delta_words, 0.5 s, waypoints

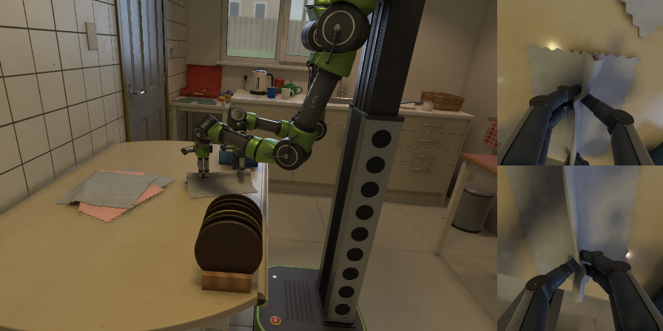R -12 512 1222, -1 100 -1, -34 0 94, 0, tips 0 -8 146, 12 6 147, -12 7 147. L -162 513 1167, 0 100 0, -34 0 94, 0, tips 0 7 146, 12 -6 147, -12 -7 147. Base. Camera 1342, 2 36 93, 100 -6 0

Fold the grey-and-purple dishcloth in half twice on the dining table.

R right 15 up 66 near 38 tipaway 1t500525486i500481490m500481491 L right 15 up 65 near 39 tipaway 0t500475486i500519490m500521490 B500500500
